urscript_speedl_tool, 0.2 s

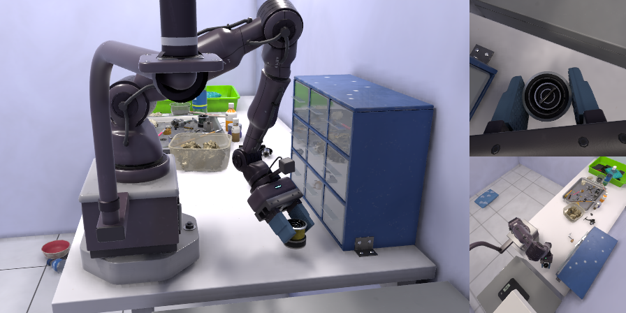R 121 427 815, 53 61 -59, -75 0 -66, 45. Camera 487, 0 32 95, 100 0 0

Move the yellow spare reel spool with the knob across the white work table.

speedl(in_tool([-0.119, -0.050, -0.175, 0.34, -0.01, -0.26]), a=5)
rq_move(160)
